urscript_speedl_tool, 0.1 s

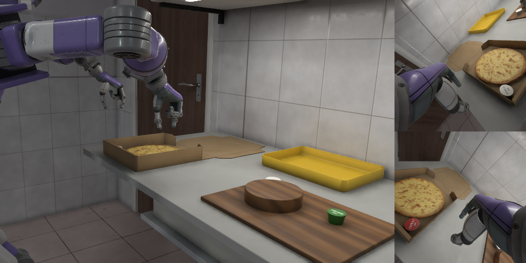R -88 217 1122, 1 100 -3, 64 2 77, 30, tips 16 15 124, 15 77 125, 7 43 74, -10 40 66. L -330 209 1449, 0 100 0, -96 0 -29, 29, tips 15 -17 124, 15 -77 126, 6 -44 74, -10 -40 66. Base. Camera 381, 1 21 98, 100 -3 0

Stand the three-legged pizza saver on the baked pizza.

speedl(in_tool([-0.037, -0.002, -0.026, -0.11, 0.05, -0.27]), a=5) # right
rq_move(176) # right
set_thumb([0.000, 0.000, 0.000]) # right
set_index([0.000, 0.000, 0.000]) # right
set_middle([0.000, 0.000, 0.000]) # right
set_ring([0.000, 0.000, 0.000]) # right
speedl(in_tool([0.000, 0.000, 0.000, 0.00, 0.00, 0.00]), a=5) # left
rq_move(179) # left
set_thumb([0.000, 0.000, 0.000]) # left
set_index([0.000, 0.000, 0.000]) # left
set_middle([0.000, 0.000, 0.000]) # left
set_ring([0.000, 0.000, 0.000]) # left
set_base([0.000, 0.000, 0.00])
